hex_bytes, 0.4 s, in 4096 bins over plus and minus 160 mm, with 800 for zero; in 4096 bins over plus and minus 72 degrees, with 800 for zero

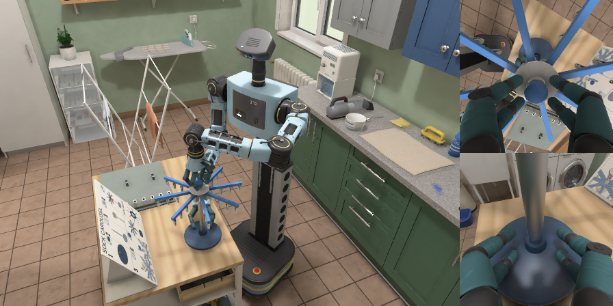R -132 1111 1031, 7 48 -87, -100 1 -7, 55, tips 19 -36 131, 19 36 131, -19 36 131, -19 -36 131. L -129 846 1012, 1 100 0, -68 0 -74, 35, tips 19 25 131, 19 -26 131, -19 -26 131, -19 25 131. Base. Camera 1155, 0 57 82, 100 1 0

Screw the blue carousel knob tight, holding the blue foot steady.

80080080080080080080980080080080080080080080080080080080080D8046D8800800800B1780080080080080080080080E803800800800800800800
